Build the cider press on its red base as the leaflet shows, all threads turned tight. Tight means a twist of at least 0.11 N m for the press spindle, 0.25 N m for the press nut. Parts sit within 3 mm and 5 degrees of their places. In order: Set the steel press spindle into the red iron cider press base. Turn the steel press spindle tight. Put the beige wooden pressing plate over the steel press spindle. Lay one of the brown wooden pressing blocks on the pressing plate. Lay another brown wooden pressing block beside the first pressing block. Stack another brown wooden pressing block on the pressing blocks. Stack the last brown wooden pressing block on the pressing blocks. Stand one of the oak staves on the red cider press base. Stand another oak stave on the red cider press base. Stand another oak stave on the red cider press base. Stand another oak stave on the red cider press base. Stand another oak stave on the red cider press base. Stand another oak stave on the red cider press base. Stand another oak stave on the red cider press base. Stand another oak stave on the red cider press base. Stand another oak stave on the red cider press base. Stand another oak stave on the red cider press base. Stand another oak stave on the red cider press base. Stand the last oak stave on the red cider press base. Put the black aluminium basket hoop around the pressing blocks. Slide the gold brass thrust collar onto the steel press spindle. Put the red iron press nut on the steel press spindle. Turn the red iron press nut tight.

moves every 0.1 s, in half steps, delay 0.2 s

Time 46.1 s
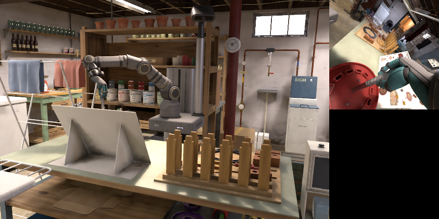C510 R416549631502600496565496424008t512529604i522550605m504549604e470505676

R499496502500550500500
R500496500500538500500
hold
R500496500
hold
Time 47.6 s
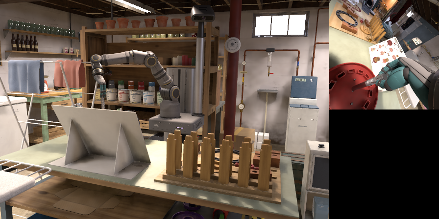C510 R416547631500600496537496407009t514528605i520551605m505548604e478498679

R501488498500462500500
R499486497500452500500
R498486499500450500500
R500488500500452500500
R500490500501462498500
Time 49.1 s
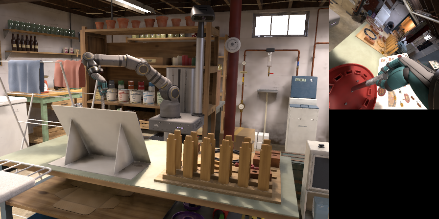C510 R416545631502600496571496430009t513529605i521551605m505549605e466509676

hold
hold
R502506501497498503500
R502516501495498507500
R504520501
R502520501
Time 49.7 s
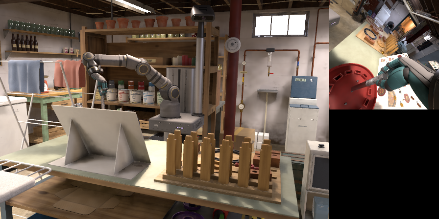C510 R416546631500600495572496431009t513529605i521551605m505549605e467508676

R502518501
R500516500499500502500
hold
R500510500
hold
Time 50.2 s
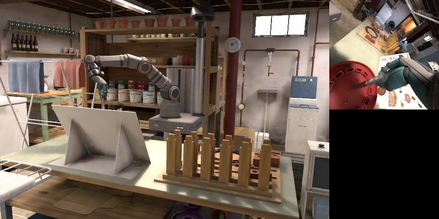C510 R416549631498600494572497431008t513529604i521551605m505549605e469506676

hold
hold
R498506499501516498500
R498506499501532498500e527476501
R498502499500544500500
R497500501500550500500
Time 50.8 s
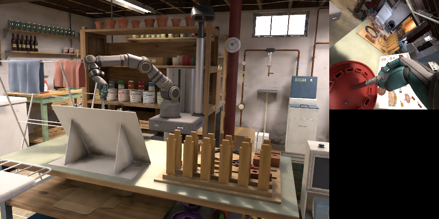C510 R416549631498600494568497427008t512529604i521550605m505549605e471505676

R497498501500552500500
R499496502500550500500
R499496502500538500500
hold
hold
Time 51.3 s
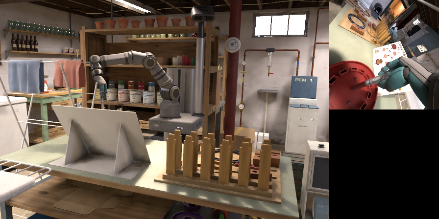C510 R416548631496600495541497409009t511529604i521550605m505549605e479498678

hold
Rt505518493i496486494m501493497
hold
hold
R501494498t502519493i498486495m500495498
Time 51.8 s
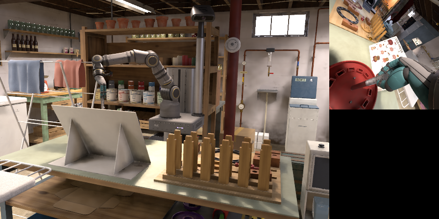C510 R416548631496600495537497407009t513528604i520551605m505549605e480497679

R501492498
R501490498
hold
hold
Rt499519493i497485494
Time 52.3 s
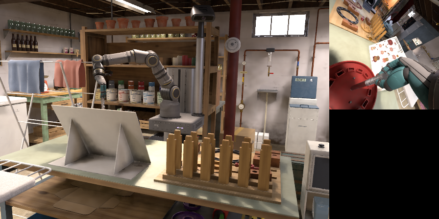C510 R416548631496600495538497407009t515528605i520552605m505548605e480497679

hold
hold
R500496500500490500500
R500492500500478500500
R500490500500462500500
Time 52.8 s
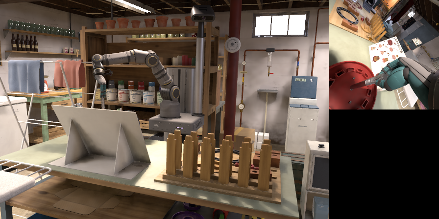C510 R416547631496600495538497407009t515528605i519552605m505548605e480497679

R500486500500452500500t498518493
R500486500500450500500
R500488500501452498500
R500490500501462498500
R500492500500472500500
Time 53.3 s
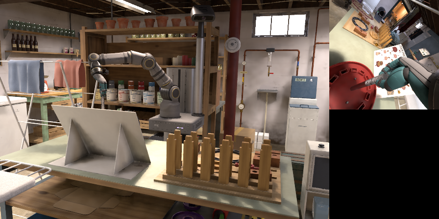C510 R416546631497600494560497420009t514528605i519552605m505549605e472503677

R500494500500484500500
hold
hold
hold
hold
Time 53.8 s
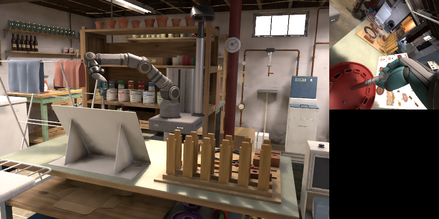C510 R416545631499600494572497430009t513528604i519552605m505549605e469507676

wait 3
Rt498518493m500494497
hold
hold
R502504501497498501500
R503514499497498503500
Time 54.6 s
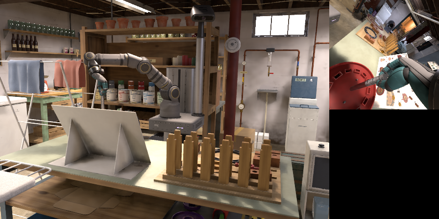C510 R416545631499600494572497430009t512528604i519551605m505549605e469507676

R503520499t501518493i499487495m500493496
R503522499497500503500
R502518501
R502516501
hold
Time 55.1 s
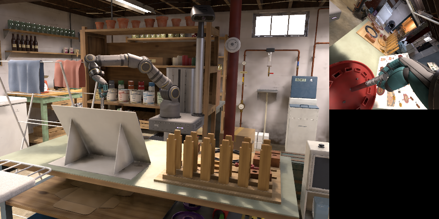C510 R416548631497600492572497431009t510528604i520550605m505550605e470505676

R500510500t504518493
hold
hold
hold
R498508499501516498500
R498506499501530498500
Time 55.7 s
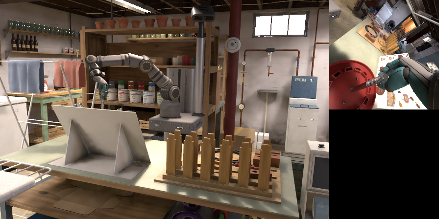C510 R417549631497600491572497431009t510528604i520550605m505550604e471505676

R498504499501544498500t505519493
R500502500500550500500e544464507
R497498501502552501500t507519494
R499496502500550500500
R499496502500538500500
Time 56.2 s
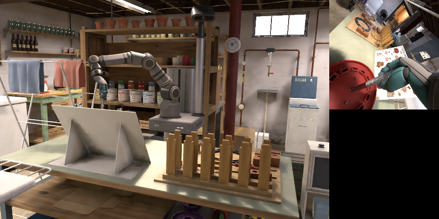C510 R416549631495600493553496415009t509528604i520550605m505550605e477499678

R500498500
hold
hold
hold
hold
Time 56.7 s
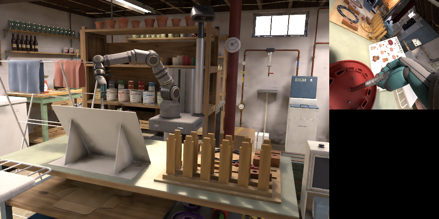C510 R416548631494600493538496408009t512528605i520550605m505550605e481496679

R500496500
R500492500t505519492i497486494
hold
hold
hold
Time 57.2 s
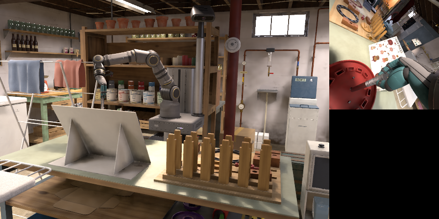C510 R416548631494600494538496408009t513528605i520551605m505549604e481496679

hold
R500494500500490500500t502519493m500495498
R500492500500478500500
R500488500500462500500
R498486499500452500500
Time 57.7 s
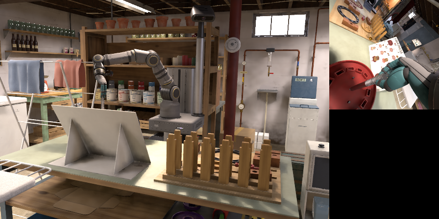C510 R416547631494600493541496409009t515528604i519551605m505548605e480497679

R498486499500450500500
R500488500500454500500
R500490500500462500500t500519493i498486494
R502492501500472500500
R500494500500482500500
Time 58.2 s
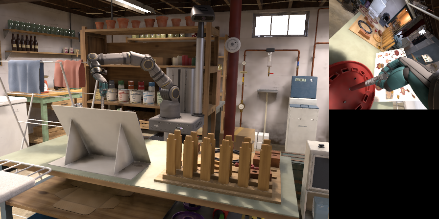C510 R416545631496600492567497425009t515528604i519551605m505548605e472503677

hold
hold
hold
hold
hold
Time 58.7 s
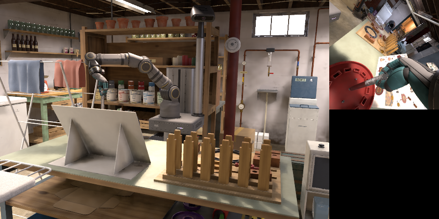C510 R416545631497600492572497431009t514528604i519551605m505548605e470506676

hold
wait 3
R502506501501502498500
R503514499503502499500
R503520499
R503520499
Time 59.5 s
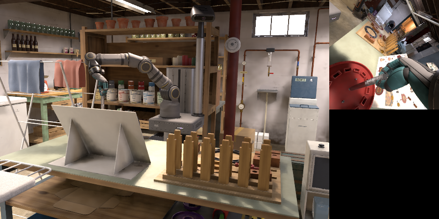C510 R416545631497600492572497431009t514528604i519551605m505548605e470505676

R502518501
R500514500
R500510500
hold
hold
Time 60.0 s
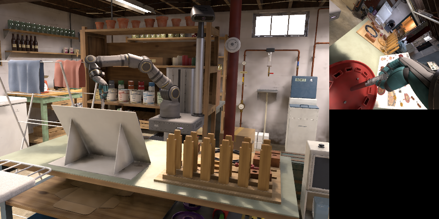C510 R416549631497600493572497430009t513528604i519550605m505549605e470505676

hold
R501502503501516498500
R501500503501530498500
R501498503500544500500
R499496502500550500500
R500494500500552500500
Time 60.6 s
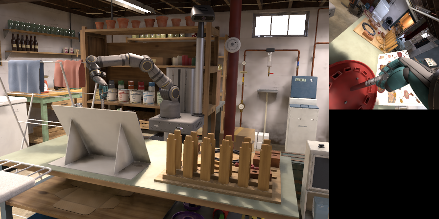C510 R416549631497600493563497422009t512528604i519550605m505549605e473503677

R499492502500550500500
R499492502500538500500
hold
hold
hold
